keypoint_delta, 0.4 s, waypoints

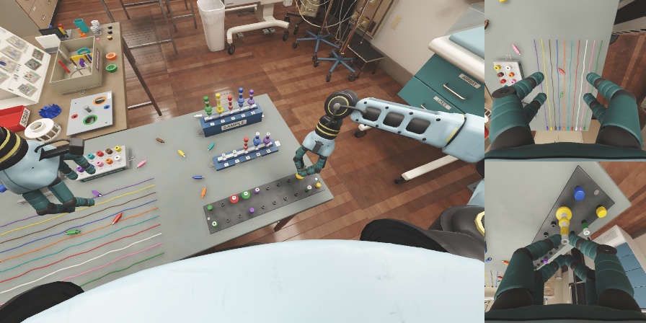R 201 517 265, -22 90 -37, 83 -3 -56, 4, tips 19 -10 129, 19 10 130, -19 4 131, -19 -5 130. L -344 356 139, 0 100 0, 35 0 -94, 61, tips 18 38 131, 19 -39 131, -19 -38 131, -19 38 131. Base. Head -10 60. Camera 609, 0 87 50, 100 0 0

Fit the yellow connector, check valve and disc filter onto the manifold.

R500513499503500497495501502t500523487i501462471m500462468r500536470 L500500500499500500499500500t500500500i500500500m500500499r500500500 B500500500
